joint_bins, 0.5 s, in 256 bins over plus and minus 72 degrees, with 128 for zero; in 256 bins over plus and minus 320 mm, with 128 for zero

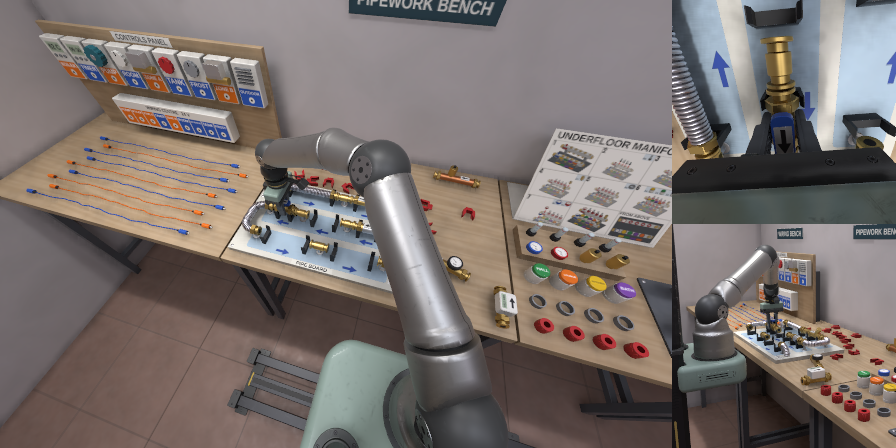R joints -30 59 35 69 -34 62 -23, 478 485 57, 1 0 -100, -100 0 -1, 25. Torso joints 526. Base. Camera 3 170 708, 57 16 -81, 27 -96 0

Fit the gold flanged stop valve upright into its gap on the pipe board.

128 129 128 128 128 127 128 82 128 128 128 128
